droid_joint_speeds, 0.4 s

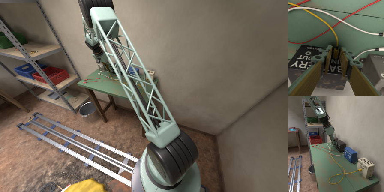R joints 14 51 73 -24 46 71, 992 -343 61, 13 -34 -93, 94 35 0, 23. Torso joints 35. Base. Camera 34 149 628, 47 -53 -70, -75 -66 0

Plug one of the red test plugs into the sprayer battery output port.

[0.00, -0.01, 0.00, 0.00, 0.01, 0.00, 0.87, 0.000, 0.000, 0.000, 0.000]
